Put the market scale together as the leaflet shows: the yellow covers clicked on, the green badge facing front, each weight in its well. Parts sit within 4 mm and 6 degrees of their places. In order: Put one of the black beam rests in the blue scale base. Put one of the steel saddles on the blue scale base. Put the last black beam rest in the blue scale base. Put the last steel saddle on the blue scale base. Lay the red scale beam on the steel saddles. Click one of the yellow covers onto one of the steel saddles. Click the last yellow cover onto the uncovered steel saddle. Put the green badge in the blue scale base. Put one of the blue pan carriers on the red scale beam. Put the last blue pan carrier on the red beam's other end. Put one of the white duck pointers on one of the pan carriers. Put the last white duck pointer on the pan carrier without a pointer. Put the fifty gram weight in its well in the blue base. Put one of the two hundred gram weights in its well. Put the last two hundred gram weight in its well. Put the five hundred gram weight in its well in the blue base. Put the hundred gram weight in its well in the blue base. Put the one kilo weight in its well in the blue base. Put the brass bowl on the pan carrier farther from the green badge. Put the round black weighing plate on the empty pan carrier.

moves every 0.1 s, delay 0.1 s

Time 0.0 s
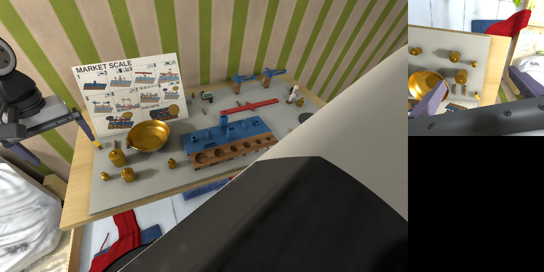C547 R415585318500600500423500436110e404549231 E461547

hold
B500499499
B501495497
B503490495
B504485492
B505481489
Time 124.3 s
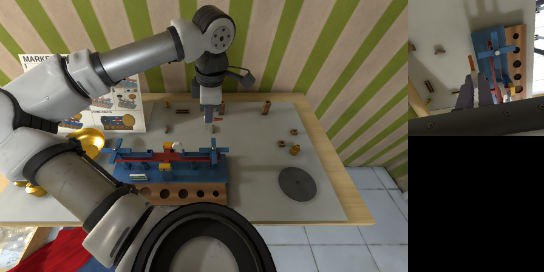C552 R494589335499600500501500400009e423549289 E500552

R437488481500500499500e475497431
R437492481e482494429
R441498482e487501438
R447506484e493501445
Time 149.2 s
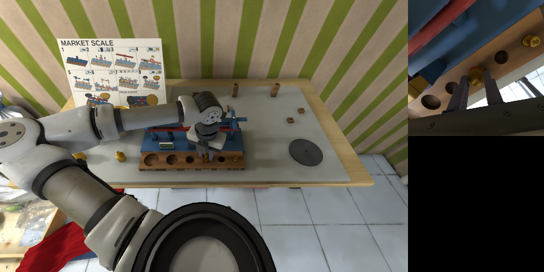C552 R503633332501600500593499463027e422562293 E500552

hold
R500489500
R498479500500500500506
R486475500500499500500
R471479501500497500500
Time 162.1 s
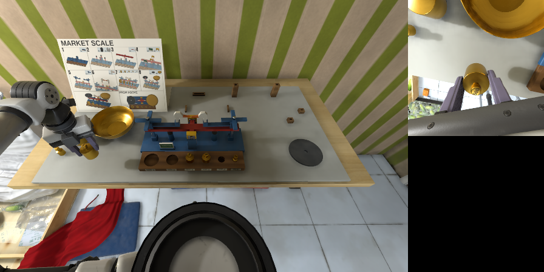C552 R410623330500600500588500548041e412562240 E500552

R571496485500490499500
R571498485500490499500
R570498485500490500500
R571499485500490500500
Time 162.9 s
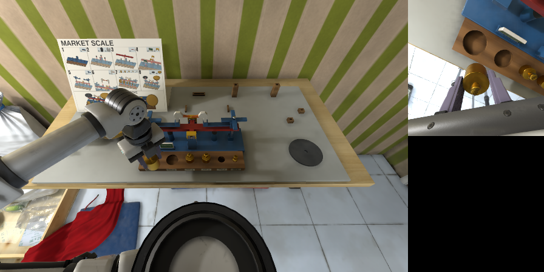C552 R465622321500600500573500568041e413554247 E500552

R526503524500496499500
R511508531500497499500
R502516526
R501520514500499500500
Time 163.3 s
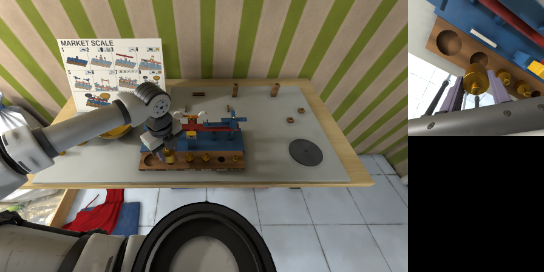C552 R472626331501600500570500571041e413554262 E500552

R500515504
R500505501
hold
hold
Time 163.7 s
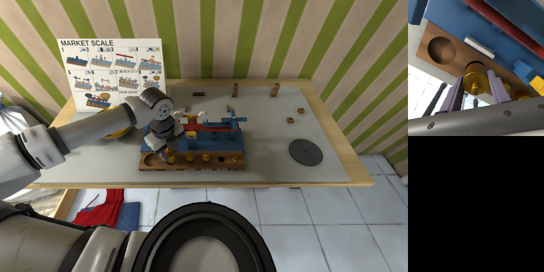C552 R472630332501600500570500571041e413556264 E500552

R500502500
R500505499
R500506499
R500503500
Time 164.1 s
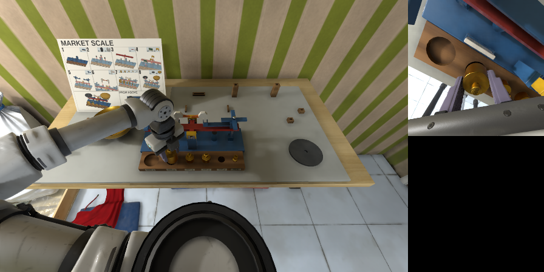C552 R472632332501600500570500571041e413557264 E500552

R500502500
R500502500
R500506500
R500508500
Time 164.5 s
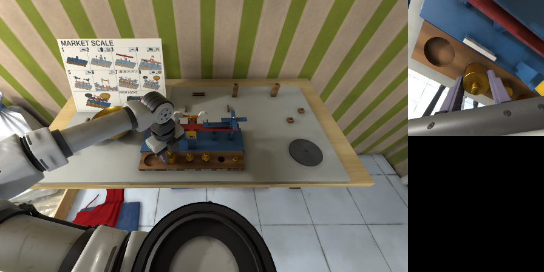C552 R472635332501600500570500571041e413558265 E500552

R500506500
hold
hold
R500501499500500500513
hold
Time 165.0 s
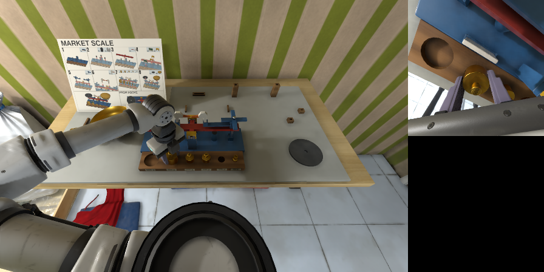C552 R472636332500600500570500571041e413559265 E500552

hold
hold
hold
hold
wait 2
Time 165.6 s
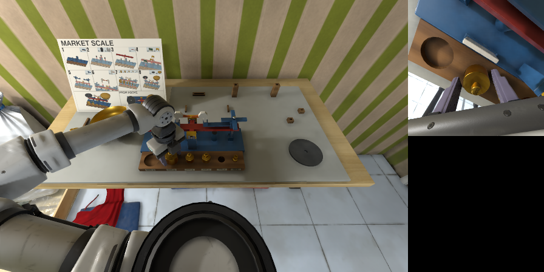C552 R472636332500600500570500571054e413559265 E500552

R500490500
R500480501
R500473500e501490495
R499471500500500500479
R497465500500501500500
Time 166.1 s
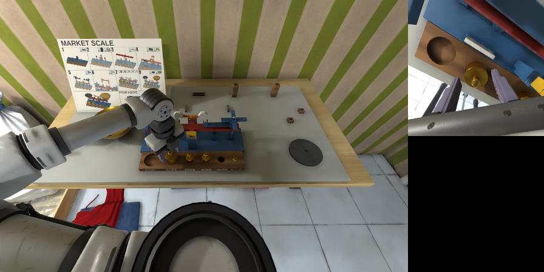C552 R472628332500600500570500571054e413555264 E500552

R492460501500502500500
R484459501500503500500
R476463502500503500500
R466471503500503500500
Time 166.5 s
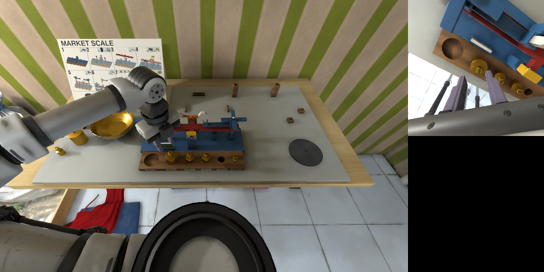C552 R467612332500600500572500569033e414549258 E500552

R457479504500504500500
R447488505499505500500
R440495506500506500500
R436503506500507500500
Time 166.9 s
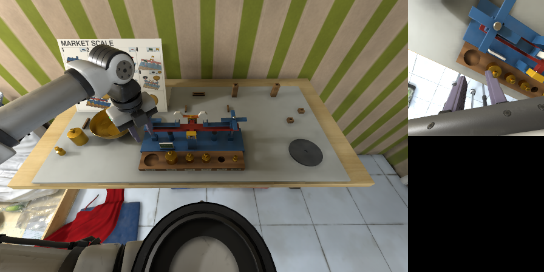C552 R446605335501600500577499564033e413550250 E500552

R435509505500507500500
R435514506500508501500
R435517506500508501500
R436519506500508501500
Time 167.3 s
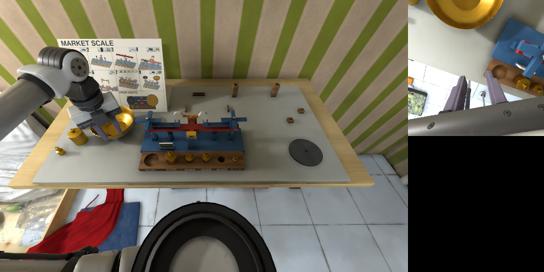C552 R423609337501600500583499556033e412557247 E500552

R436520506500507501500
R436520507500507501500e497518510
R436520506500507501500
R437520506500507501500
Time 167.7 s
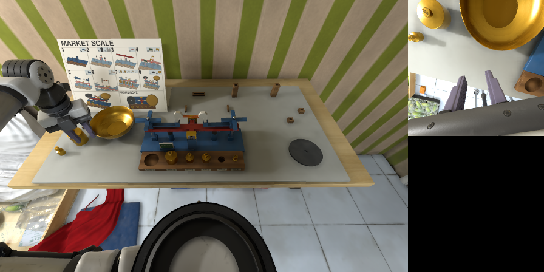C552 R397616339501600499588499548033e411563250 E500552

R437520506501506501500
R440520507501505501500
R446518506500503501500
R460516505500502501500
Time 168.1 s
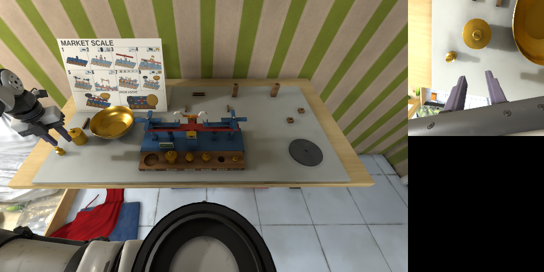C552 R373624341502600500591499541033e411568261 E500552

R474514503
R487509502
R496504502
hold
